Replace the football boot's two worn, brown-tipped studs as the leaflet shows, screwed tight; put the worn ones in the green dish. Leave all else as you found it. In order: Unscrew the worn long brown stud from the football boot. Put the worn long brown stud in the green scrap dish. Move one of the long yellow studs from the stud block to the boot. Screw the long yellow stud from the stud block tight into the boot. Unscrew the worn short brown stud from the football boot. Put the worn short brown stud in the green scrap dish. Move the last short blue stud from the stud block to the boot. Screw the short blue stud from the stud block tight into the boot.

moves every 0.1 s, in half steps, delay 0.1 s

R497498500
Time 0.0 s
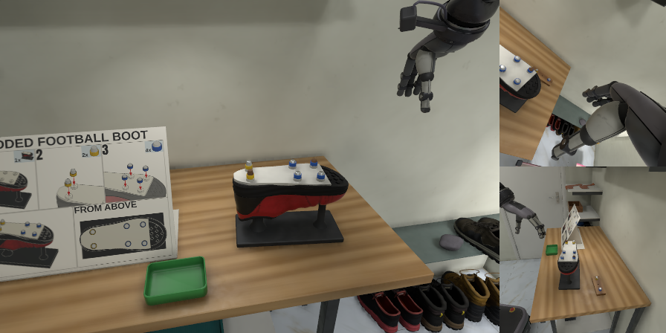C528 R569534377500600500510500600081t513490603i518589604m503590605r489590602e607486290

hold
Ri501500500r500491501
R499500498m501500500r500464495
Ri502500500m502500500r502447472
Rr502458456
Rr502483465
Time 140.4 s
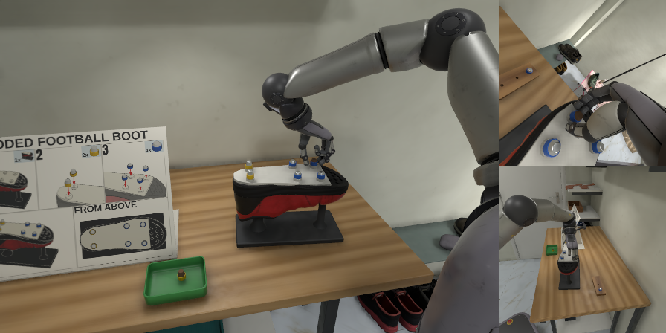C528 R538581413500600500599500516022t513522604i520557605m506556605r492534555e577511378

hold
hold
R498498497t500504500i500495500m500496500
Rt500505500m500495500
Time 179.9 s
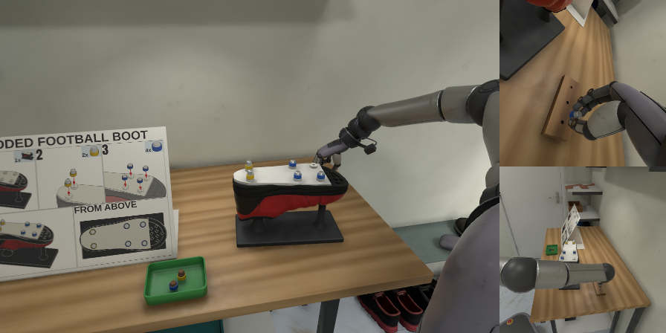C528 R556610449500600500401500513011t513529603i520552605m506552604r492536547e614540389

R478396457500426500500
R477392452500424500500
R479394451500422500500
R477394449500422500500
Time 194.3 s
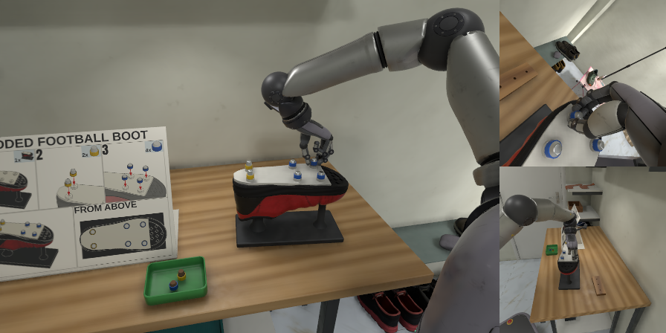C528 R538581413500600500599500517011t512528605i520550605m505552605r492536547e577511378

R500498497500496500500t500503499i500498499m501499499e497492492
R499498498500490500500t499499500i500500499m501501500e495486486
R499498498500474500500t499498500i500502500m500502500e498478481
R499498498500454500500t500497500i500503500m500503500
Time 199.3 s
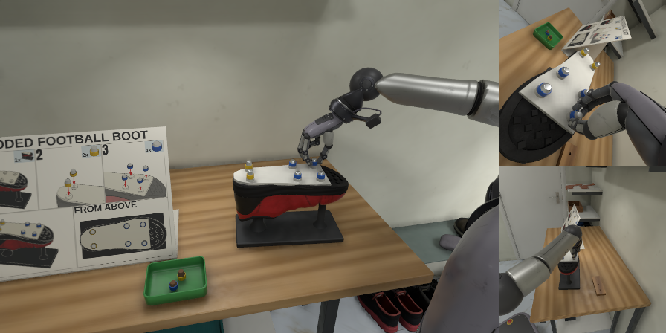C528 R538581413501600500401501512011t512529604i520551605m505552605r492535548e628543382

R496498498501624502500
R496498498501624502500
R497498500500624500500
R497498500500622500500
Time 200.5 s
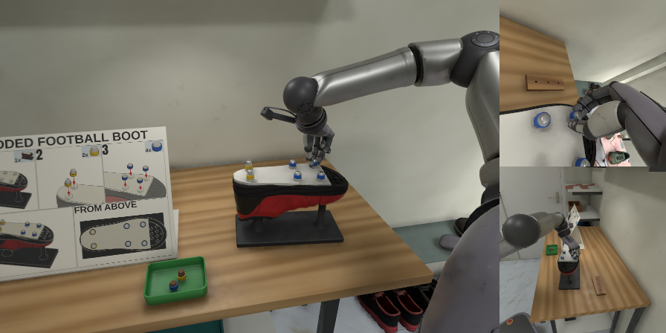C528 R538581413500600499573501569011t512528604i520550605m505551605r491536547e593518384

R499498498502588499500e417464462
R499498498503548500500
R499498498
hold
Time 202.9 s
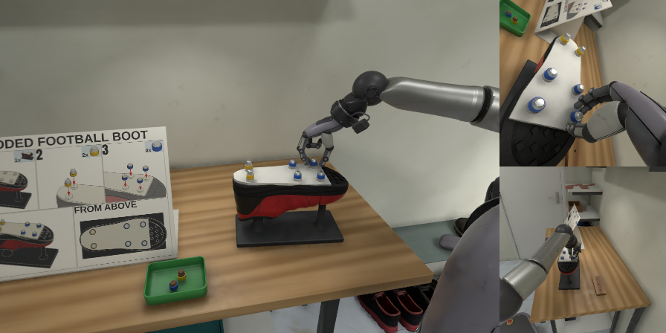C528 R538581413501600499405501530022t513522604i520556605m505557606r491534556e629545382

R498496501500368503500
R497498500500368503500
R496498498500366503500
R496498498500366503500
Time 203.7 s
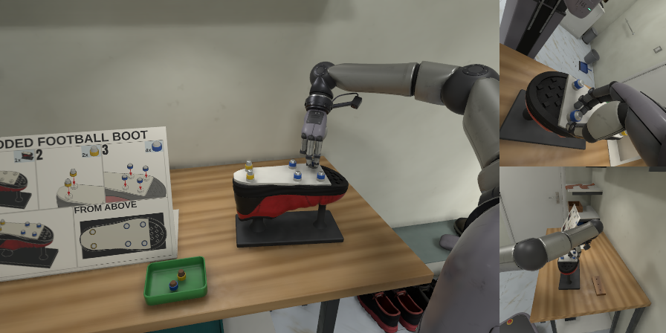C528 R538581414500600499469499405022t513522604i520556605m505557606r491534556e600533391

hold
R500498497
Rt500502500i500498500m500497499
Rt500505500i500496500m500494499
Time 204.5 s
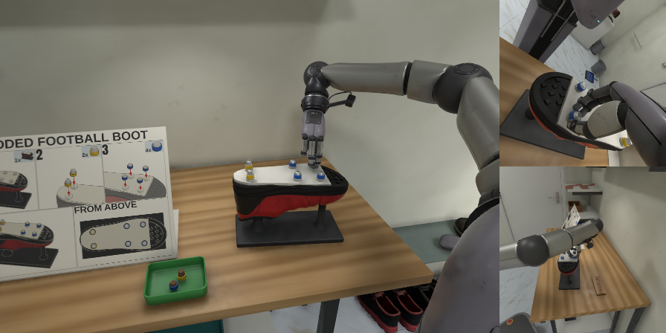C528 R538581413500600500477500403013t513526605i520552606m505552605r491534556e597533391

Rt501508497i499498499m500496498r500500498
Rt501509497i499498499m500495498r500500497
Rt501509497i499496499m500495498
R500498497500514500500r500500498
R500498497500532500500r500500498
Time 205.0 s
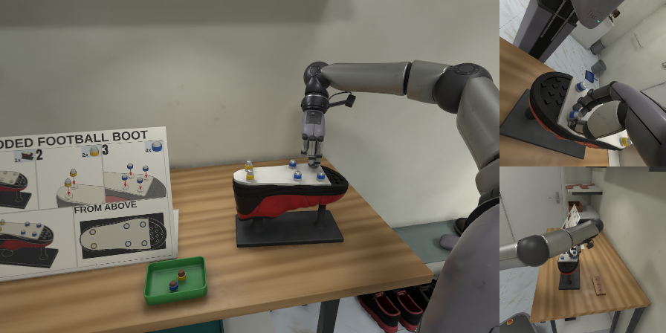C528 R538581414500600500475500403012t513528604i520552605m505552605r491534552e598533391

R500498497500564500500r500500498
R500498497502594499500e585514484
R500498497500612500500r500501498
R500498497500620500500t501510497i499495498m499494498r500501498
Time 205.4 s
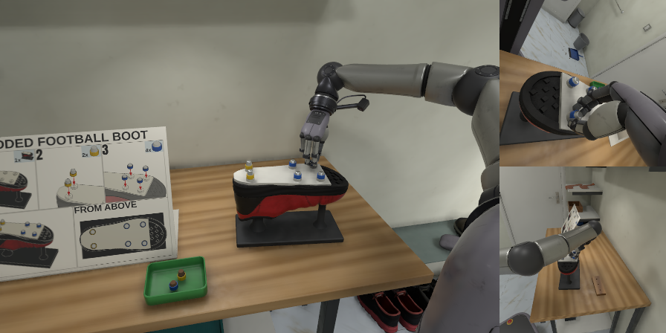C528 R538581413501600500432501427012t513528604i520552605m505552605r491534550e611535388

R499498496501622502500t501511496i499494498m499493497r500501498
R499498496501622502500t501512496r500501498
R498498497500622503500e571554472
R498498497500622503500r500501499
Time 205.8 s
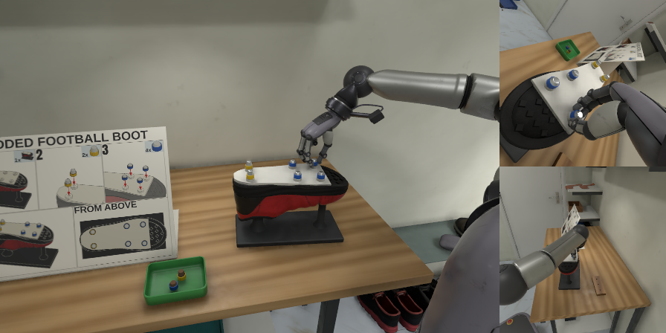C528 R539581413501600500401501484011t512529604i520552605m504552605r491535548e623539384

R496498498501622502500r500501499e529538489
R496498498501622502500
R496498498501624502500e486482505
R497498500501624502500
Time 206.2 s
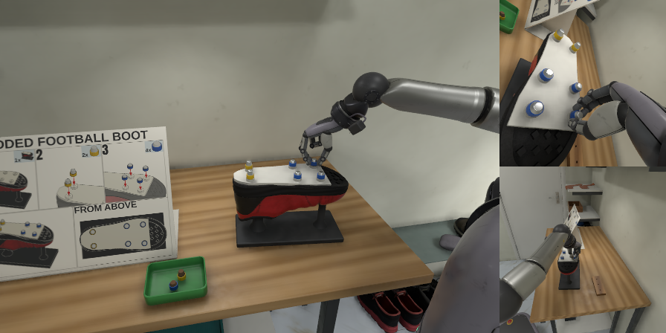C528 R538581413501600500417501556011t512529604i520551605m504552605r491536547e630546381

R497498500500624500500
R497498500501622502500e425416516
R497498500503622500500
R497498500503622500500
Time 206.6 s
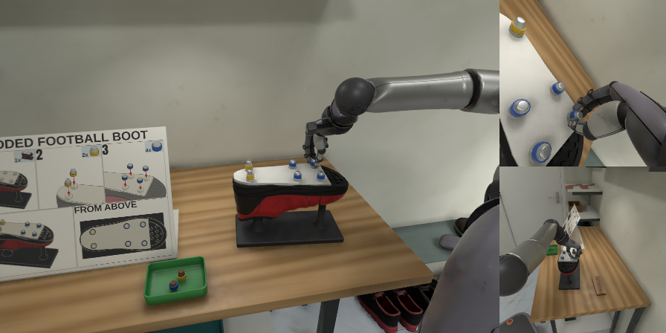C528 R538581413500600499478501598011t512528604i520551605m504551604r491536547e621534384

R498498501500624500500
R498498501500624500500
R498498501500622500500
R499498498502622499500e390454482
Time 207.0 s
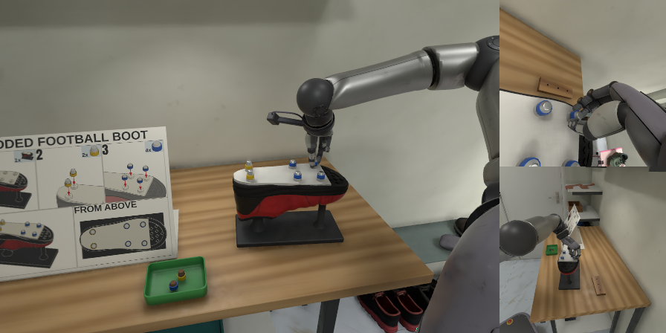C528 R538581413500600499551501586011t512528604i520551605m504551604r491536547e602521385

R499498498502622499500e387444465
R500498500502620499500e387446452
R500496500503588500500e420466462
R499496498501546502500
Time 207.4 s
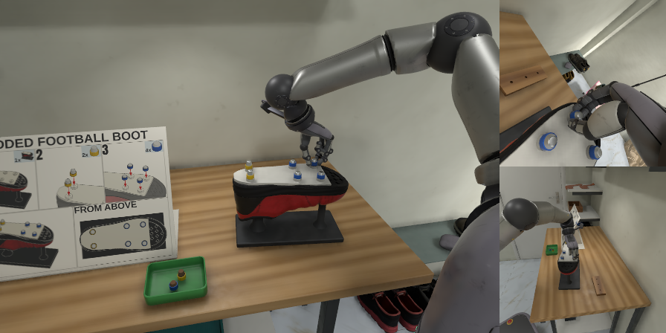C528 R538581413501600500596500529011t512528604i520551605m504551604r491536547e582513380

hold
R499498498500502500500t502508498i500497499m501495499
hold
hold
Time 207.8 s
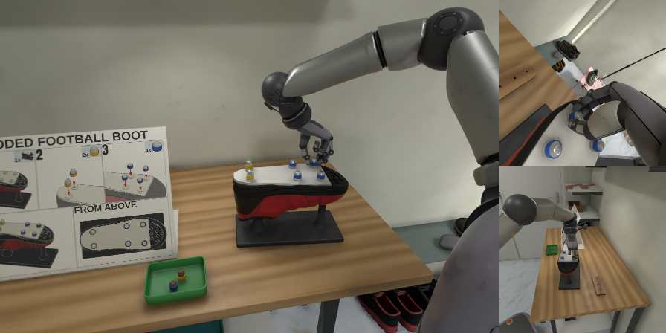C528 R538581413500600500599500517011t512528604i520551605m505552605r491536547e577511378

R499498498500496500500t501507498m500495498e498494494
R499498498500490500500t500503499i500499500m500498499e499488488
R499498498500474500500t500499500i500501500m500501500e501480482
R499498498500454500500t500498500i500502500m500502500
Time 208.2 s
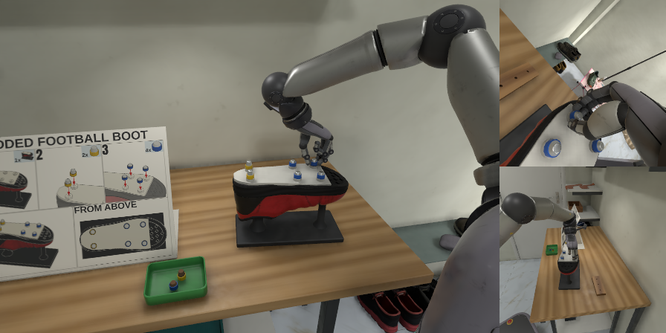C528 R538581413500600500598500520012t512527604i520551605m506552605r491536547e576510377

R499498498500422500500t500497500i500503500m500503500
R500498497500394500500t500497500i500503500m500503500e575484497
R501498494500376500500i500502500
R501498494501368502500i500502500r500499504e618506505
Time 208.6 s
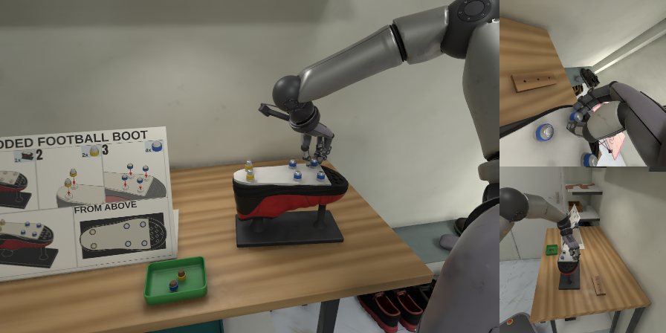C528 R538581414500600500569500573019t512524604i520555605m506556605r491536547e587506374

R499498496501368502500t500499500
R499498496500368500500r500499504e633542508
R499498496500368500500r500499504e640578518
R498500494500368500500t501499500r500499504e645634534
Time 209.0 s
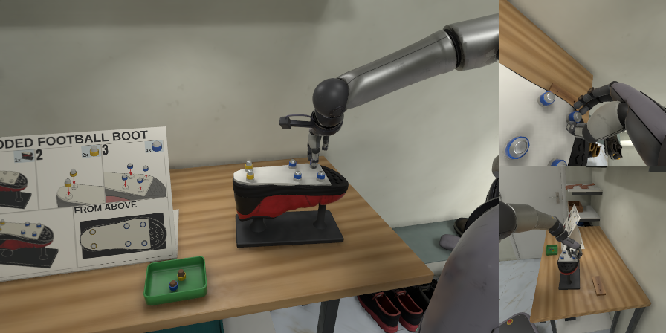C528 R538581413500600499504501600021t512523604i520556605m506556606r491535551e604509375

R498500497501368502500r500499503e629680539
R499500498501368502500e594686530
R503500500503368500500r500500501e560648513
R504500502502368499500e523590508
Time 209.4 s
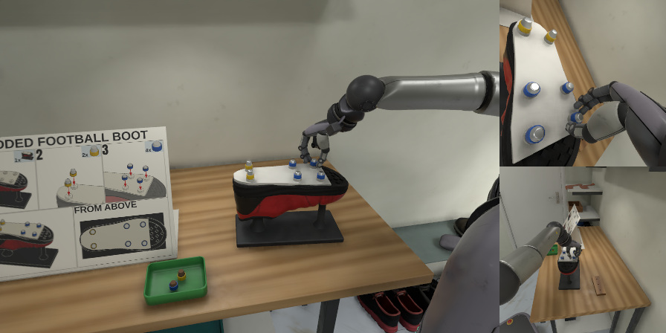C528 R537581413500600499430501571022t513522604i520556605m506556606r491534555e626535381

R504498502503368500500
R501498502501366502500
R500496500501366502500
R497498500501366502500
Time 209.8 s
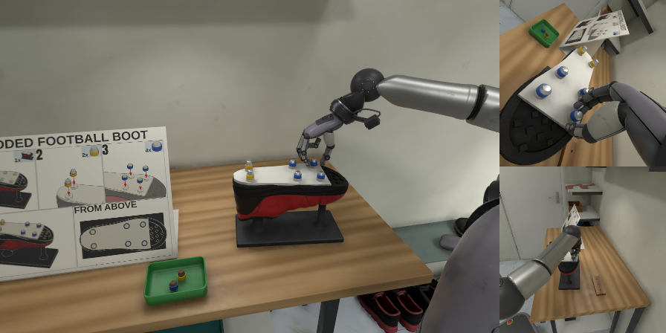C528 R539581413501600500400501498022t513522604i520556605m506556606r491534555e628545382

R497496500500366503500
R497498500498366501500
R496498498498366501500
R496498498498374501500
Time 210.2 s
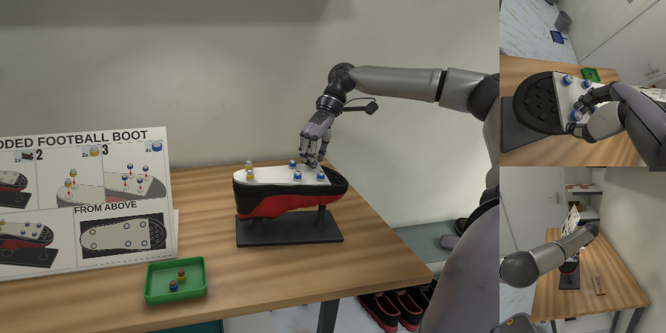C528 R539581414501600500434501425022t513522604i520556605m506556606r491534555e613537388

R496498498498412501500
R498498497
hold
hold
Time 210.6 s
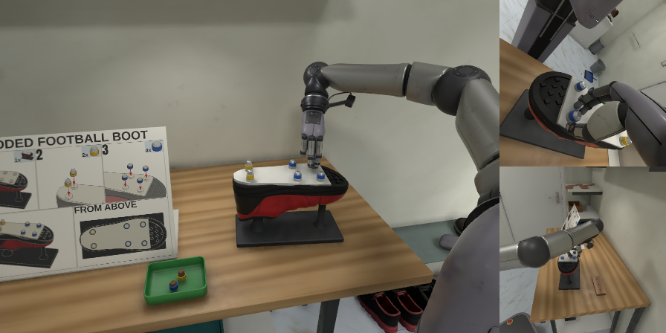C528 R538581413500600499477499403022t513522604i520556605m506556606r491534555e598534391

hold
Rt500503500i500497500m500495499
Rt500504500i500496500
Ri500496500m500495500
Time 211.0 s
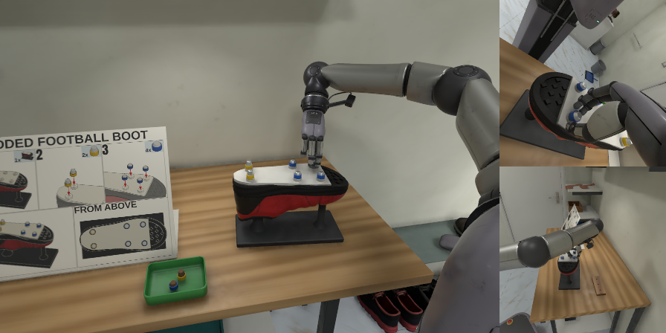C528 R538581413500600500476500403017t513524604i520554605m506553605r491534555e598534391

Rt500503500i500496500m500496500
Rt500503500i500496500m500501500
Rt499500500i499500500m500499499
Rt500505498i499499499m499496498r500500499
Rt501509497i499497498m499494498r500500497
R499498498500502500500i499496499
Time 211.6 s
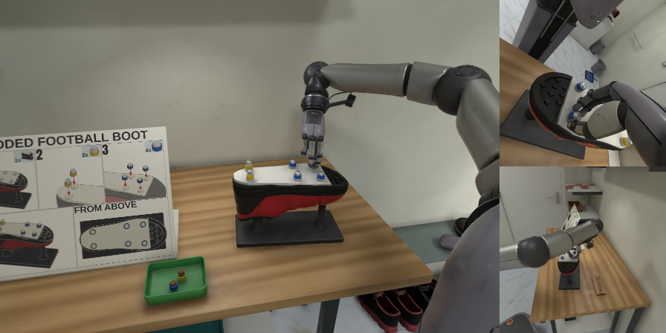C528 R538581413500600500476500403013t513527604i520551605m505552605r491534555e598534391

R499498498500516500500t501507498r500500498
R500498497500538500500r500500498
R500498497503570500500r500500498
R500498497502598499500t500507498r500500498e591518482
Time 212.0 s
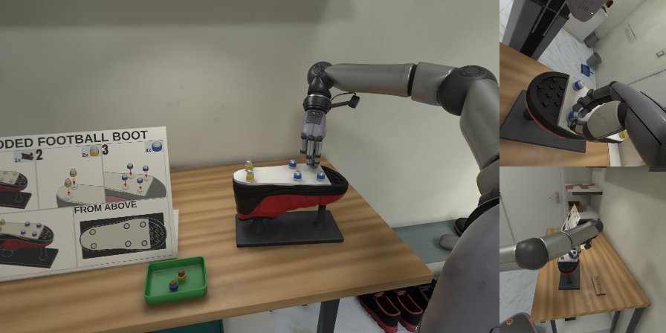C528 R538581413500600500463500407011t513527604i520551605m505551605r491534551e600534391

R500498497500614500500
R500498497500620503500t501509497i499495498m500494498r500501498
R500500497501622502500t501510497i499494498r500501498
R500500497501622502500t501511497m500493497r500501498
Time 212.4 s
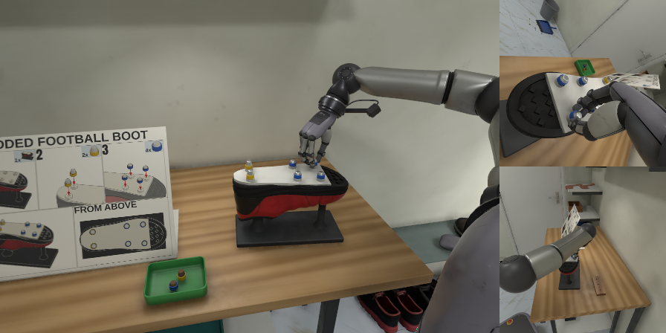C528 R538581413501600500412501452011t512528603i520551605m505551605r491535549e616538387

R498498497500622503500
R498498497500622503500r500501499
R498500497501622502500e524530489
R498500497500624500500
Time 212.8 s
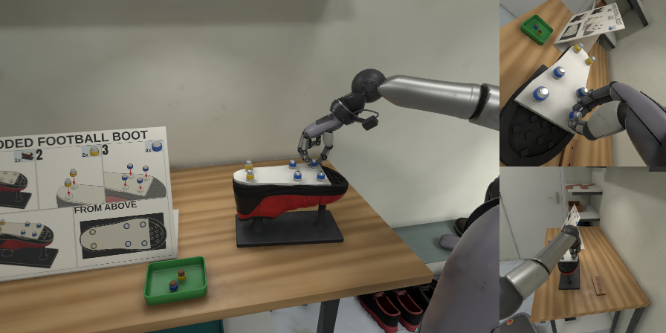C528 R538581413501600500403501525011t512528604i520551605m505551605r491536547e629544382

R496498498500624500500
R497498500501624502500
R497498500503624500500e438426516
R497498500502624499500
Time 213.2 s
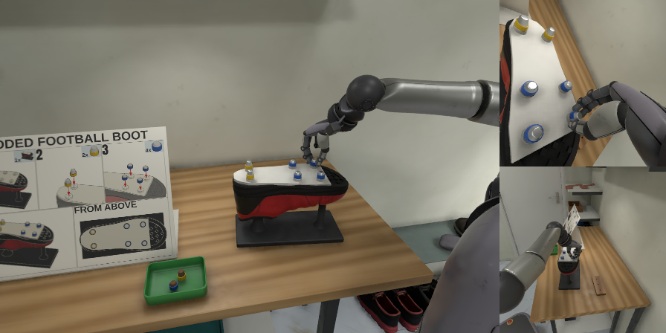C528 R538581413500600499447501585011t512528604i520550605m505551605r491536547e627541382

R497498500502622499500
R497498500502622499500
R497498500502622499500
R497498500502622499500
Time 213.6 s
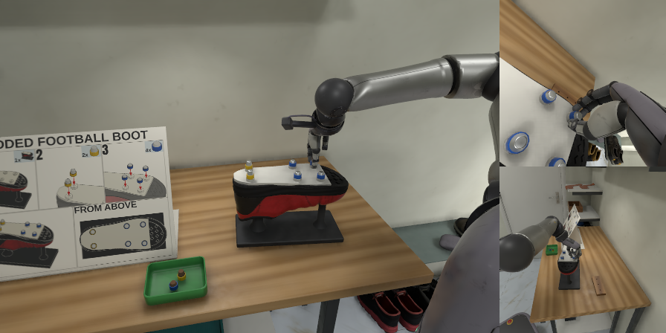C528 R538581413500600499519501598011t512528604i520550605m505551605r491536547e611526385

R499498498502622499500e392458493
R499500498502622499500e391452477
R499500498502622499500e387446462
R499498498502616499500e394450454
